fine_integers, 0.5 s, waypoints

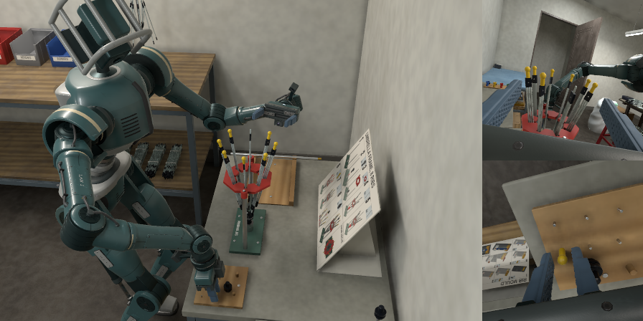R 463 -305 33, 17 2 -99, -18 98 -1, 24. L 501 161 344, -14 -96 23, -99 15 1, 100. Base. Camera 828 -1162 1149, -25 78 -58, 95 30 -2
46276,-30478,3332,-2757,29598,105,2411,50125,16054,34429,9481,-10842,11811,9997,0,0,0

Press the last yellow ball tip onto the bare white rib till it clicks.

46301,-30435,3344,-2791,29587,45,11,50087,16050,34404,9517,-10838,11802,9997,18,-37,0
